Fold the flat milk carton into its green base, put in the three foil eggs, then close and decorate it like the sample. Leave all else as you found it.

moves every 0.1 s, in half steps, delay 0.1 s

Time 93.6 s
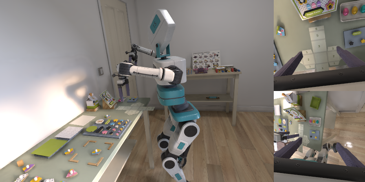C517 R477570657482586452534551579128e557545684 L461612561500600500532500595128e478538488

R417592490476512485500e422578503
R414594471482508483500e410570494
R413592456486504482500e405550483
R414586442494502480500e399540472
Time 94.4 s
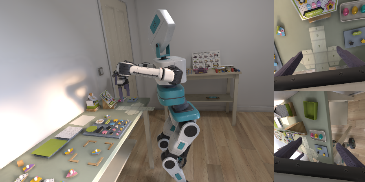C517 R441608641499577436555554563128e516568676 L461612561500600500532500595128e478538488

R435540442527494490500e412476438
R438526452530496493500e425466436
R443514465535498497500e435462437
R447502476537498501500e442460438
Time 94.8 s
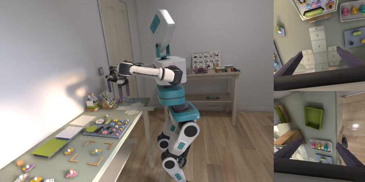C517 R427617628509587452557536574128e496564662 L461612561500600500532500595128e478538488

R449490484536498503500e453456437
R451482492532498505500e461458439
R456474499532500508500e471462450
R461470503530502509500e475462454
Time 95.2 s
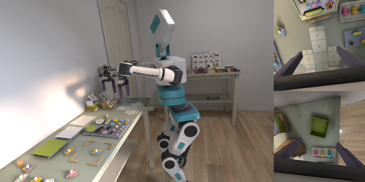C517 R416616624508597476555516582128e485555648 L461612561500600500532500595128e478538488

R466470505525502509500e481464460
R472472503520502507500e490472469
R480476504514500506500e491482475
R486482503509500504500e496488484
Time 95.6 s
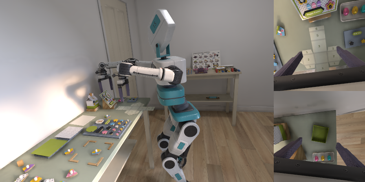C517 R409609624502600495555503583128e481548639 L461612561500600500532500595128e478538488

R492490502505500502500e499490489
hold
hold
hold
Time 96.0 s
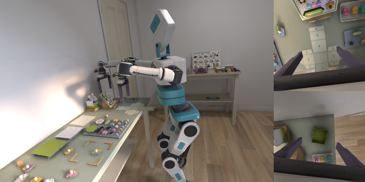C517 R407607625500600500555500583128e481545636 L461612561500600500532500595128e478538488

hold
R500526500500500500462
R500550500
R500560500
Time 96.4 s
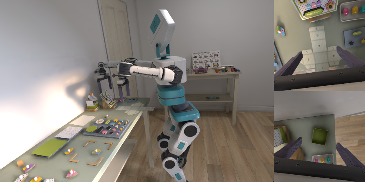C517 R407610625500600500555500583128e481546637 L461612561500600500532500595128e478538488

R500554500499502503500
R500532500
R501510502
R500500500
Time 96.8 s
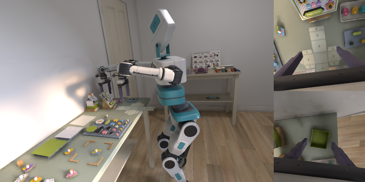C517 R407620625499600500556500583090e481551639 L461612561500600500532500595128e478538488

hold
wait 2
R499526503500502500500 L500528500500500500496
R499552503502504499500 L499556498
R499564503 L499572498
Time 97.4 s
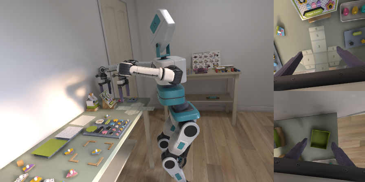C517 R407621625499600500556501583090e481552639 L461614561500600500532500595128e478539488

R498556501 L499574498
R500534500 L500568500501500502496
L501556502
L502538499500500500496
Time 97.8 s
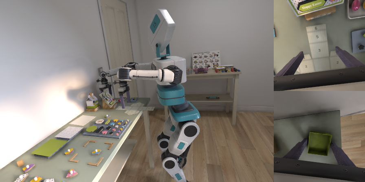C517 R407633625500600501558499582090e480558638 L461630560500600500532500595120e476547488

L500522500
L498510501500500500496
L500506500
L500506500500500500496
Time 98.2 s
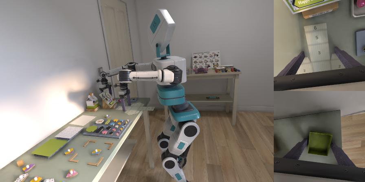C517 R407633625500600501557500582090e480558639 L461635560500600500532500595112e476550489

R500502500499500498496
L500506500500500500496
hold
L499506498500500500496
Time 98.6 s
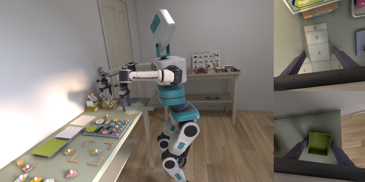C517 R407633625500600500558500582090e480558638 L461635560500600500532500595103e476550489

hold
R498500501500500500496 L499506498500500500496
hold
R500500500500500500496 L500506500500500500496
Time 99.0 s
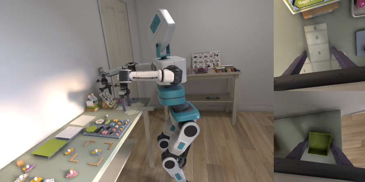C517 R407633625500600500558500582082e480558638 L461635560500600500532500595095e476550489

hold
R498500501500500500496 L500506500500500500496
hold
R500502500500500500496 L499506498500500500496
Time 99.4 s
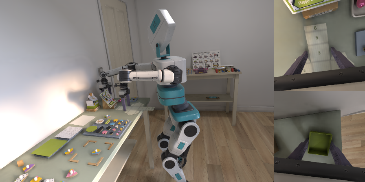C517 R407633625500600500558500582076e480558638 L461635560500600500532500595087e476550489

hold
L500506500500500500496
hold
L502506499500500500496
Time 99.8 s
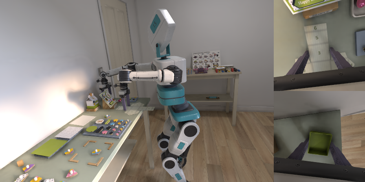C517 R407633625500600500558500582074e480558638 L461635560500600500532500595079e476550489

hold
L499506498500500500496
hold
hold
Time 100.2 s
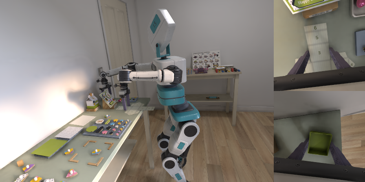C517 R407633625500600500558500582074e480558638 L461635560500600500532500595074e476550489

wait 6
R498470501 L500496500500500500506
R504438498500502500500 L500484500
R531434490500508500500 L500456496
R563452482500514500500 L499436489
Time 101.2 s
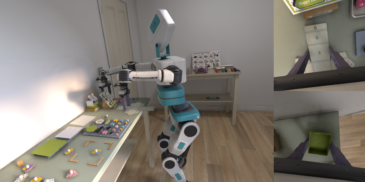C517 R407626625500600500558500582074e481555639 L461634560500600500532500595074e476549489

R587472476500520500500 L487444464500494500500
R598488470500524500500 L474468430500490500500
R601496464499526498500e551486561 L468484411499488498500
R601498460499526498500e543488547 L467494404499488498500
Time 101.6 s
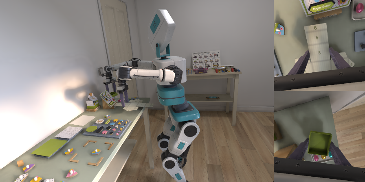C517 R424619620499600501569500573074e491549655 L458623552499600500528500596074e477543480

R594500447499528498500e529490530 L467498404500486500500
R586500436499530498500e513492511 L467498404498486501500
R571500421498532496500e497490495 L467498404497488499500
R557502411498532496500 L468498406499488498500
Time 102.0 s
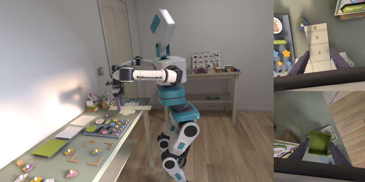C517 R444619609499600501582500557074e497546662 L451622531500600501518500598074e481543463

R542504400499532498500 L465498405500486500500
R530502395499530498500 L466500407498486501500
R525502394499530498500 L471500416498488501500
R521504396497530499500 L476498429500492500500e522494465
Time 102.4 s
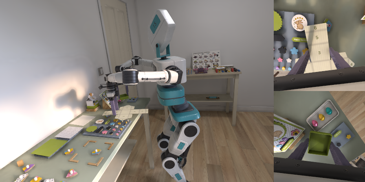C517 R454619589500600501593500536074e490544653 L444621511500600500509500600074e487544449

R518502395498530501500 L486498457500494500500e513494482
R518502395498530501500 L495498487
R518502395500530500500e468488415 L500502500498500501500
R519508399500530500500e473490412
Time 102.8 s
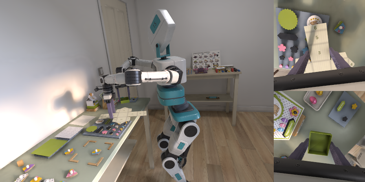C517 R458619566500600501599500514074e481543636 L441621501500600500504500600074e490544444

R513530423498524501500
R508558452498514501500
R503562480498506501500
R502550495
